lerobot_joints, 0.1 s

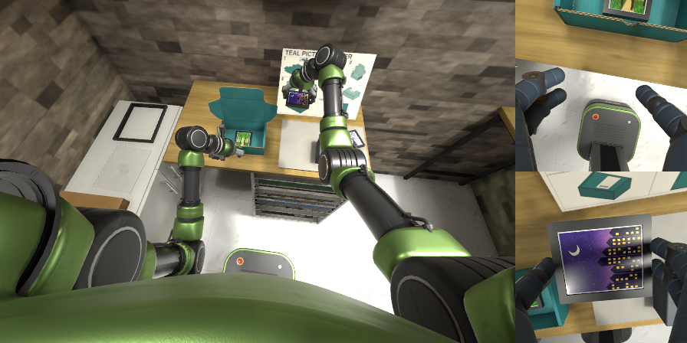R joints -7 47 64 35 -87 99, 780 -79 208, 29 -4 -96, -5 -100 2, 94, tips 0 -54 145, 12 56 147, -12 57 146. L joints 3 -2 124 40 -98 99, 502 179 136, 34 3 -94, 9 -100 0, 71, tips 0 45 145, 12 -44 146, -12 -43 146. Torso joints 729. Base. Camera 98 9 815, 45 6 -89, 13 -99 0
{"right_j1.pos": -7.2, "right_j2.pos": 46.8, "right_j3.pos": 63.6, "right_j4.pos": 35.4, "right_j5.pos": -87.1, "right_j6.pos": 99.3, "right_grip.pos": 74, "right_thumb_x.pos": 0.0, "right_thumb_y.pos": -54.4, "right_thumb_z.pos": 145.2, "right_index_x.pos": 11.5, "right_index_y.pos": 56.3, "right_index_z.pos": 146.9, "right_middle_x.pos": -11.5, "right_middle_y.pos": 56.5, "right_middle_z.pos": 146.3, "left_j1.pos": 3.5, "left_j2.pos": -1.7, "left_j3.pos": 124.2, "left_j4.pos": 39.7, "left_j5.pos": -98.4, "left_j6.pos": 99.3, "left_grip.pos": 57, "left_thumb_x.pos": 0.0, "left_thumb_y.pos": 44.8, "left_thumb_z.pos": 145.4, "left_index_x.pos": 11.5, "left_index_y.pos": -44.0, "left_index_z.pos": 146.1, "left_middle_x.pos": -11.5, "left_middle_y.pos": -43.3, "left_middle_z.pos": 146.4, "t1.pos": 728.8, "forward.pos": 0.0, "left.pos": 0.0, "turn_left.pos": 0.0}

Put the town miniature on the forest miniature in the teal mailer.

{"right_j1.pos": -10.2, "right_j2.pos": 52.2, "right_j3.pos": 62.9, "right_j4.pos": 35.4, "right_j5.pos": -89.9, "right_j6.pos": 102.3, "right_grip.pos": 63, "right_thumb_x.pos": 0.0, "right_thumb_y.pos": -39.7, "right_thumb_z.pos": 145.3, "right_index_x.pos": 11.5, "right_index_y.pos": 45.3, "right_index_z.pos": 147.8, "right_middle_x.pos": -11.5, "right_middle_y.pos": 42.6, "right_middle_z.pos": 147.3, "left_j1.pos": 3.5, "left_j2.pos": -1.7, "left_j3.pos": 124.3, "left_j4.pos": 39.7, "left_j5.pos": -98.4, "left_j6.pos": 99.2, "left_grip.pos": 57, "left_thumb_x.pos": 0.0, "left_thumb_y.pos": 44.7, "left_thumb_z.pos": 145.0, "left_index_x.pos": 11.5, "left_index_y.pos": -44.3, "left_index_z.pos": 146.1, "left_middle_x.pos": -11.5, "left_middle_y.pos": -43.7, "left_middle_z.pos": 146.4, "t1.pos": 728.8, "forward.pos": -0.1, "left.pos": 0.0, "turn_left.pos": 0.0}
